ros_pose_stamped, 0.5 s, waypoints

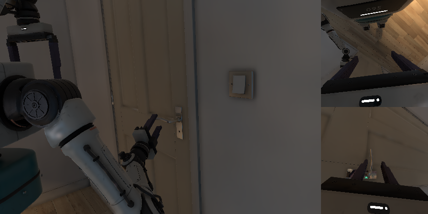R 574 -347 1020, 93 -17 32, -28 20 94, 52. L 304 -20 1254, 0 0 -100, 0 100 0, 128. Camera -357 -537 1280, 96 17 -20, 16 -98 -7
right_pose: {position: {x: 0.5740, y: -0.3472, z: 1.0203}, orientation: {x: 0.421, y: 0.405, z: 0.473, w: 0.660}}
right_gripper: {position: 0.0515}
left_pose: {position: {x: 0.3043, y: -0.0204, z: 1.2541}, orientation: {x: 0.001, y: -1.000, z: 0.001, w: 0.001}}
left_gripper: {position: 0.1280}

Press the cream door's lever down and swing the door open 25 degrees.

right_pose: {position: {x: 0.5766, y: -0.3472, z: 1.0009}, orientation: {x: 0.404, y: 0.445, z: 0.465, w: 0.650}}
left_pose: {position: {x: 0.3042, y: -0.0203, z: 1.2543}, orientation: {x: 0.001, y: -1.000, z: 0.000, w: 0.001}}
